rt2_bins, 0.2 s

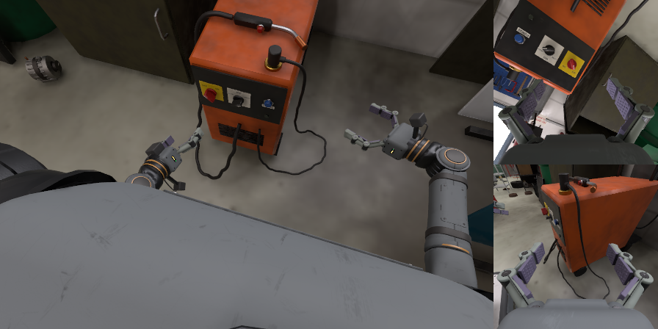R 544 -165 605, 45 86 -24, 88 -48 -5, 106. L 388 289 544, 91 -6 -41, -18 83 -53, 106. Camera 105 16 1208, 35 11 -93, 29 -96 0

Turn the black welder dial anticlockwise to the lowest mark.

0 128 128 128 128 128 128 0 131 117 120 105 133 124 0
